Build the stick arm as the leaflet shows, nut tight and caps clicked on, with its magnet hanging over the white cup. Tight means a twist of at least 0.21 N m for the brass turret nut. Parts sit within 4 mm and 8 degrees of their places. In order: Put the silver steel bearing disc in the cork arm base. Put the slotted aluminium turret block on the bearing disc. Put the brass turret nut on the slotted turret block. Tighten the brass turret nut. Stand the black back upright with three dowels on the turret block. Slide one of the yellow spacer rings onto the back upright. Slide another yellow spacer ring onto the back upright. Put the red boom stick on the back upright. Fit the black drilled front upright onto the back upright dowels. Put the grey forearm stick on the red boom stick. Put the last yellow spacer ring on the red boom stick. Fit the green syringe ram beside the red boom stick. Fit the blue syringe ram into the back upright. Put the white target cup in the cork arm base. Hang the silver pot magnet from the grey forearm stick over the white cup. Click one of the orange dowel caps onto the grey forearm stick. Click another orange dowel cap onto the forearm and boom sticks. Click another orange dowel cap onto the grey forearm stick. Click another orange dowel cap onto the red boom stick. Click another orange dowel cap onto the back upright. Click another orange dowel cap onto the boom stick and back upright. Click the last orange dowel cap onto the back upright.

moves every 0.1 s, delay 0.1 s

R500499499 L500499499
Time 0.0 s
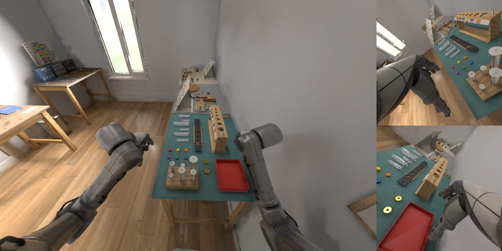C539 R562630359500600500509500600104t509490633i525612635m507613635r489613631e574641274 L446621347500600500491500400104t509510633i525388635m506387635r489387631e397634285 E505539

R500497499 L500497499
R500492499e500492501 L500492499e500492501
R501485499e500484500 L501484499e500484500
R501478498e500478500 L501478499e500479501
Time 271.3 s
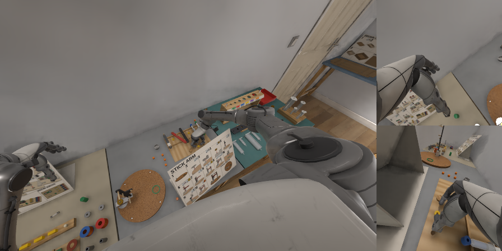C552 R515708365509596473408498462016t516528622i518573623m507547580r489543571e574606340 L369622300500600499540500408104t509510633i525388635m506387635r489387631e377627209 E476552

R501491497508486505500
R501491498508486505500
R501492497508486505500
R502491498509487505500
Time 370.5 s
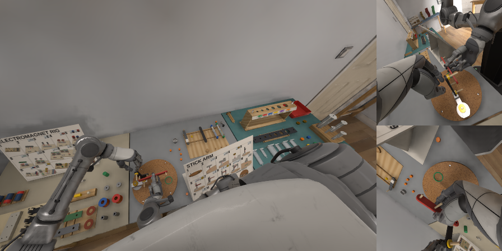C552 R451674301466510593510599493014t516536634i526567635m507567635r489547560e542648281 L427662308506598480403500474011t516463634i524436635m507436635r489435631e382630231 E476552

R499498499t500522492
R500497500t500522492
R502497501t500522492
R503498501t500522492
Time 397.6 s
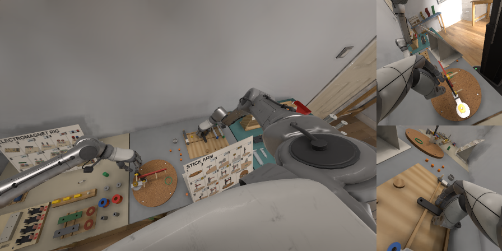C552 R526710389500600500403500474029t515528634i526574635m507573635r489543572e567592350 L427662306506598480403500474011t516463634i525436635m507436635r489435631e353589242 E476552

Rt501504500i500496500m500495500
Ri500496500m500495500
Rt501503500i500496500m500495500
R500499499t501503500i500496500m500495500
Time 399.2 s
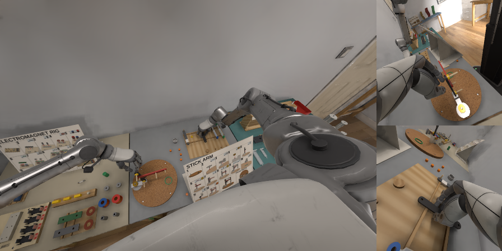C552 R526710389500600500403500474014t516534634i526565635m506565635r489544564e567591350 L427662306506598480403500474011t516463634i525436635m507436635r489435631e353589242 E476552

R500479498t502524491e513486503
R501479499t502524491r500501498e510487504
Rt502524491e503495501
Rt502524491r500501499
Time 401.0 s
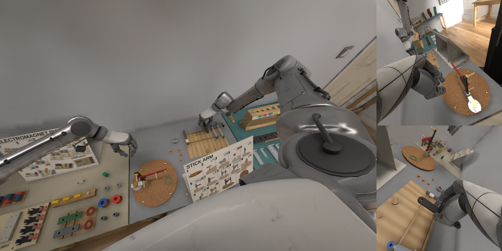C552 R526673389500600501403500474014t516534634i526565635m507565635r488547560e585556352 L421644323505598480404500473011t516463634i525436635m507436635r489435631e353580253 E476552

R500445499t501524491e514467494
R499444499t501524491e512467493
R500447498t501524491e510471493
R500449498t501524491e510475492
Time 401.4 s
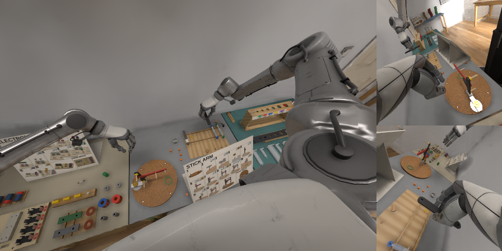C552 R526653389500600501403500474014t516534634i526565635m507565635r488547560e591545350 L421642323505598479404500473011t516463634i525436635m507436635r489435631e353579253 E476552

R500461499t501524491e505482495
R500481499t501524492e500493499
Rt501524492e497501502
Rt501524491
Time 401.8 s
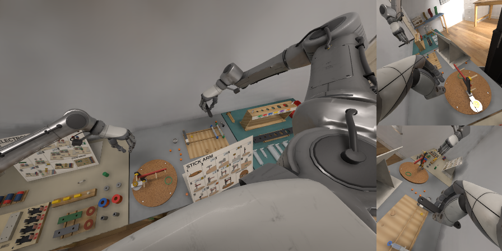C552 R526638389500600500403500474014t516534634i526565635m507565635r488547560e594536347 L421642324505598480404500473011t516463634i525436635m507436635r489435631e353579254 E476552

Rt501524491
Rt501524491
Rt501524491 L499499498
R499498497t501524491 L498499497
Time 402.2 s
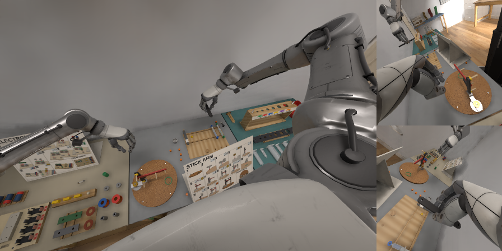C552 R526638389500600500403500474014t516534634i526565635m507565635r488547560e594536346 L421642323505598479404500473011t516463634i525436635m507436635r489435631e353579253 E476552

Rt501524491
Rt501524491
Rt501524491
Rt501524491
Rt501524491 B499500500
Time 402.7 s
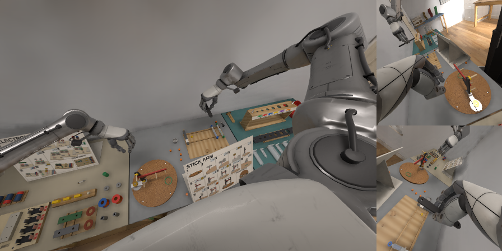C552 R526638389500600500403500474014t516534634i526565635m507565635r488547560e594536347 L421642323505598479404500473011t516463634i525436635m507436635r489435631e353579253 E476552

R500499498t501524491 B491501500
Rt501524491 B478503499
Rt501524491 B463505498
Rt501524491 B452507498
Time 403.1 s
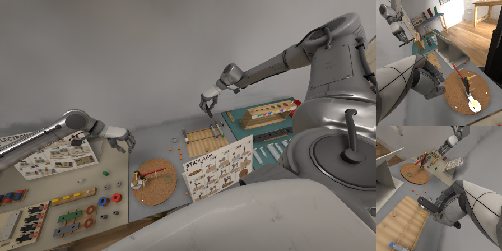C552 R526639388500600499403500474014t516534634i526565635m507565635r488547560e596536344 L421643322505598479404500473011t516463634i525436635m507436635r489435631e354579250 E476552

Rt501524491i498489496 B446508498
Rt501524491 B447507498
Rt501524491 B453506498
Rt500524491 B465505499
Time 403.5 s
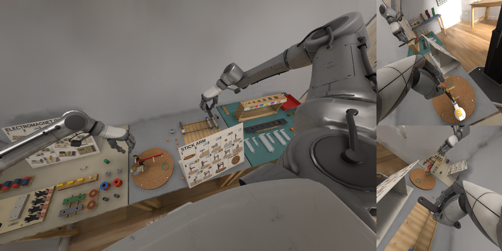C552 R526637389500600500403500474014t516534634i525565635m507565635r488547560e595536348 L421641323505598480404500473011t516463634i525436635m507436635r489435631e352579254 E476552

Rt500524491 B480503499
Rt500524491
Rt500524491
Rt500524491
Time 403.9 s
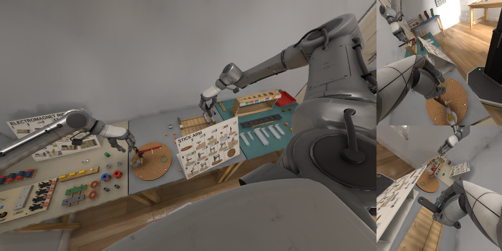C552 R525638390500600500403500474014t516534634i525565635m507565635r488547560e593537349 L420642325505598480404500473011t516463634i525436635m507436635r489435631e353580255 E476552

Rt500524491m499486493
Rt500524491
Rt500524491
Rt500524491
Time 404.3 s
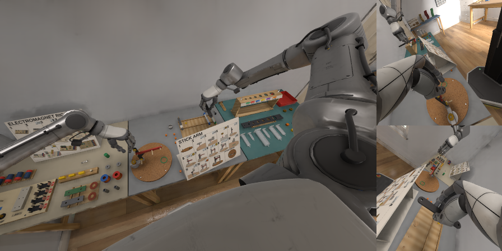C552 R526638389500600500403500474014t516534634i525565635m508565635r488547560e595536346 L421642323505598480404499473011t516463634i525436635m507436635r489435631e353579253 E476552

Rt500524491
Rt500524491
Rt500524491
R495493494503500501500t500524491 L498501505
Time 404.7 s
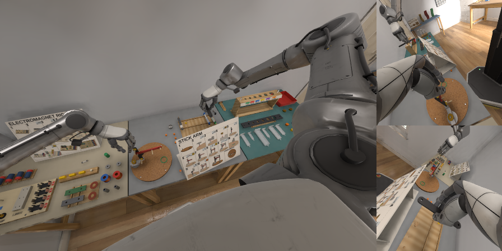C552 R526638389500600499403500474014t516534634i525565635m508565635r488547560e595536346 L421642323505598479404500473011t516463634i525436635m507436635r489435631e353579253 E476552

R487484488508500504500t500524491 L494504517
R478476483511500506500t500524491 L490508530
R470472478511500506500t500524491i499490496 L488511539
R466474472510500507500t500524491 L488518540
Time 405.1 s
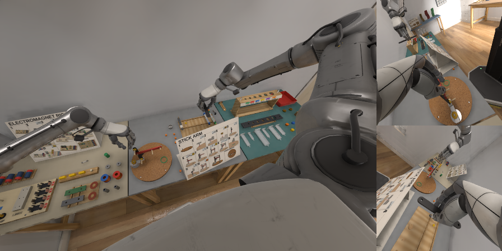C552 R520632386495599509403498474014t516534634i525565635m508565635r488547560e598533344 L418644331505598479404500473011t516463634i525436635m507436635r489435631e356581259 E476552

R464480465511501508500t500524491 L488528536501500500500
R465487459512501508500t500524492i498490497 L492534522
R467491456512501509500t500524491 L496534506
R467495454512502510500t500524491 L500525492e505511499
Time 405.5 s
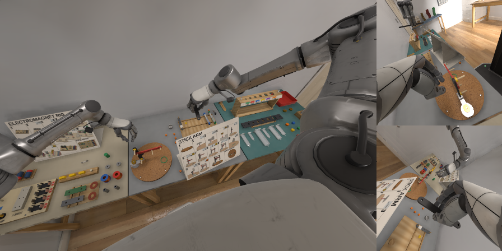C552 R505624373486596526404493474014t516534634i526565635m508565635r488547560e602530339 L414655345507597479404501473011t516463634i525436635m507436635r489435631e366587269 E476552

R468499453513502510500t500524491 L503512483e496504491
R467504454514502509500t500524491 L503503484
R466510456514501508500t500524491 L501500491
R464515459514501507500t500524491
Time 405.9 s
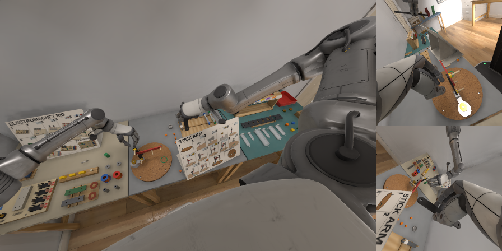C552 R489624353474585546404484475014t516534634i526565635m508565635r488547560e598542345 L415662341506598480404500473011t516463634i525436635m507436635r489435631e365590267 E476552

R464521462515501506500t500524491e453549528
R465526464516501505500t500524491e443556525
R465529466517500504500t500524491e440563517
R465532468517500503500t500524491e439566508
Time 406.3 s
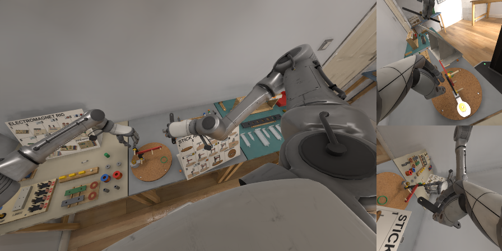C552 R474632339469570564405482473014t516534634i526565635m508565635r488547560e576565355 L415663341506598480404500473011t516463634i525436635m507436635r489435631e365590266 E476552

R466535470516500502500t500524491e440564499
R467537472516500501500t500524491e442561490
R467539474517500501500t500524491e446558483 L501499499
R467541476517500501500t500524491e449553478
